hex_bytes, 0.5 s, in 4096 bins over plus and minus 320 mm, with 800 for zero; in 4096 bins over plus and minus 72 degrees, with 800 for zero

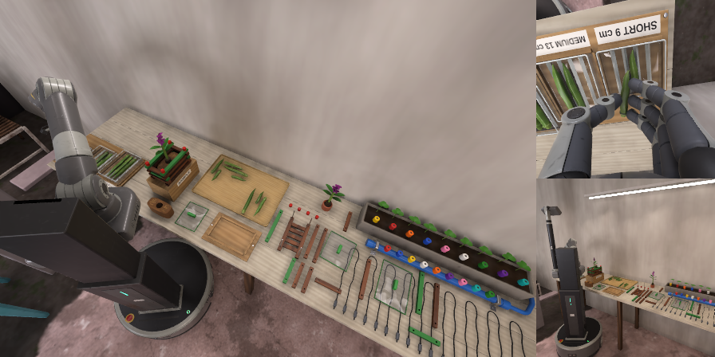R -998 1040 956, 0 100 -1, -78 0 62, 9, tips 0 -18 176, 30 13 178, 0 14 178, -30 13 178. Base. Camera 1139, 5 81 58, 100 -6 0

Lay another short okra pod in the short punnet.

8D98F78F78007FB6A0FFF8008008008007F97FD800800800800800800800800800
